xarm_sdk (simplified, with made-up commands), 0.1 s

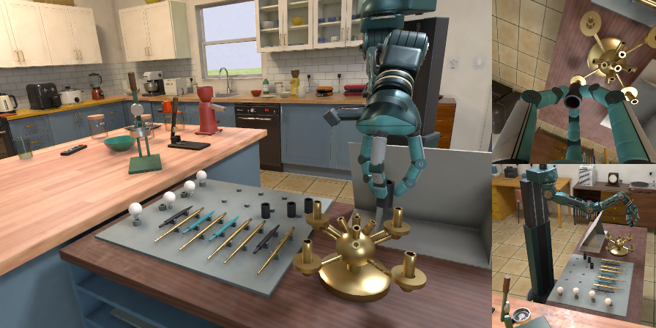R 627 380 260, 12 11 -99, -95 -27 -15, 21, tips 0 -18 152, 16 9 152, -17 10 152. Base. Camera 1100 657 481, -54 -78 -31, -81 58 -6
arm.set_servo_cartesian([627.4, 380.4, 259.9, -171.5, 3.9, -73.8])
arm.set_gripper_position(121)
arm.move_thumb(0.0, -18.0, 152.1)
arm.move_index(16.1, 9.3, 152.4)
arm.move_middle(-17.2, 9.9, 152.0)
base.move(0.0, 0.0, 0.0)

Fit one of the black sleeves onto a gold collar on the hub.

arm.set_servo_cartesian([607.9, 411.5, 221.7, -172.5, 4.0, -70.9])
arm.set_gripper_position(37)
arm.move_thumb(1.0, -2.3, 144.2)
arm.move_index(-0.8, -7.7, 140.4)
arm.move_middle(-1.3, 0.0, 142.9)
base.move(-0.2, 0.0, 0.0)
